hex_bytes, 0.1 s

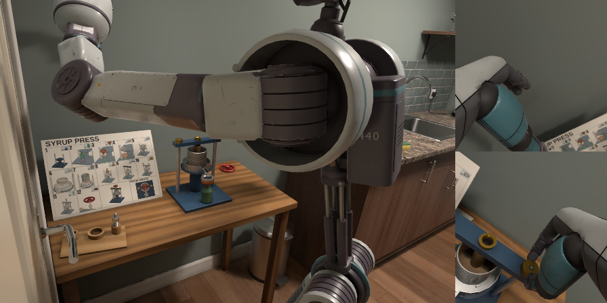R -17 427 1281, -1 100 1, -61 -2 79, 11, tips 15 36 152, 24 79 154, 9 56 79. L -466 86 1133, 0 100 -1, 56 -1 -83, 119, tips 21 14 152, 30 -130 154, 6 -130 154. Base. Camera 705, 3 37 93, 100 -8 0

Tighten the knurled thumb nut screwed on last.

800800800800800800FFD800800800800800800800800800800800800800800800000800800800800800800800813800800800800
